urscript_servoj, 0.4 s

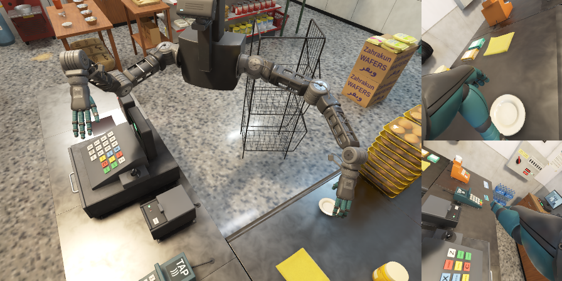R joints 77 25 -21 72 50 -103 -7, 663 -264 1239, 0 1 -100, 89 45 1, 29, tips 55 104 74, 27 142 100, 5 154 102, -18 145 98. L joints 45 81 -55 57 111 -45 -35, 507 729 907, 0 0 -100, -100 -2 0, 96, tips 16 21 118, 21 -115 119, 4 -116 120, -12 -116 116. Torso joints 343. Base. Camera 1191 381 1861, -66 -21 -72, -31 95 0
servoj([1.3411, 0.4282, -0.3592, 1.2568, 0.8657, -1.8052, -0.1157]) # right
rq_move(178) # right
set_thumb([0.055, 0.104, 0.074]) # right
set_index([0.027, 0.142, 0.100]) # right
set_middle([0.005, 0.154, 0.102]) # right
set_ring([-0.018, 0.145, 0.098]) # right
servoj([0.7820, 1.4156, -0.9666, 1.0021, 1.9340, -0.7930, -0.6090]) # left
rq_move(0) # left
set_thumb([0.016, 0.021, 0.118]) # left
set_index([0.021, -0.115, 0.119]) # left
set_middle([0.004, -0.116, 0.120]) # left
set_ring([-0.012, -0.116, 0.116]) # left
set_torso([0.343])
set_base([0.000, 0.000, 0.0000])

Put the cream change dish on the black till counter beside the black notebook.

set_index([0.027, 0.144, 0.096]) # right
set_ring([-0.018, 0.144, 0.098]) # right
servoj([0.7373, 1.4331, -0.9780, 1.0406, 1.9636, -0.7432, -0.6050]) # left
set_thumb([0.015, 0.021, 0.118]) # left
set_middle([0.004, -0.115, 0.120]) # left
set_base([0.000, 0.000, -0.0002])
